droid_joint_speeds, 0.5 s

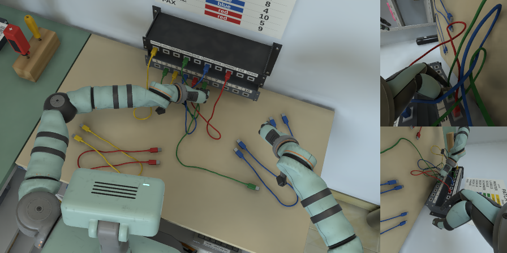R joints 116 101 -86 122 105 -49 -18, 531 -274 245, 63 -24 -74, 35 94 0, 14, tips 13 21 105, 13 58 106, 5 37 62. L joints 94 43 -76 87 64 -33 -16, 667 -20 104, 79 -4 -62, 2 100 -3, 0, tips 14 -32 104, 14 -46 105, 6 -37 54. Torso joints 178. Base. Camera 23 -164 1219, 41 11 -91, 33 -94 3

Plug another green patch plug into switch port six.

[-0.01, -0.02, 0.00, -0.02, 0.00, 0.01, -0.01, 0.83, 0.000, 0.000, 0.000, 0.000, 0.000, 0.000, 0.000, 0.000, 0.000, 0.03, -0.05, -0.05, -0.15, 0.13, 0.09, -0.17, 1.00, -0.002, 0.003, 0.000, 0.000, -0.002, 0.002, 0.000, 0.000, 0.000, 0.000, 0.000, 0.000, 0.000]
